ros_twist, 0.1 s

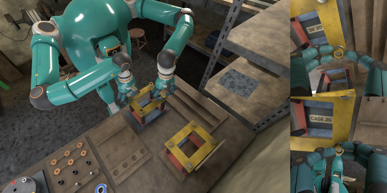R 402 -73 131, 0 0 -100, 13 -99 0, 11, tips 0 -15 129, 12 13 130, -12 14 130. L 502 65 130, 1 -1 -100, 30 95 0, 23, tips 0 21 129, 12 -19 130, -12 -20 130. Base. Camera 794 -251 705, -49 34 -80, 62 79 -5

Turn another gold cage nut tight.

right_twist: {linear: {x: 0.000, y: 0.000, z: 0.000}, angular: {x: 0.00, y: 0.00, z: 0.00}}
right_gripper: {position: 0.000}
right_thumb: {thumb_x: 0.000, thumb_y: 0.000, thumb_z: 0.000}
right_index: {index_x: 0.000, index_y: 0.007, index_z: 0.010}
right_middle: {middle_x: 0.000, middle_y: 0.011, middle_z: 0.003}
left_twist: {linear: {x: 0.000, y: 0.000, z: 0.000}, angular: {x: 0.00, y: 0.00, z: 0.00}}
left_gripper: {position: 0.017}
left_thumb: {thumb_x: 0.000, thumb_y: -0.040, thumb_z: 0.000}
left_index: {index_x: 0.000, index_y: 0.041, index_z: 0.001}
left_middle: {middle_x: 0.000, middle_y: 0.041, middle_z: 0.001}
cmd_vel: {linear: {x: 0.000, y: 0.000}, angular: {z: 0.00}}
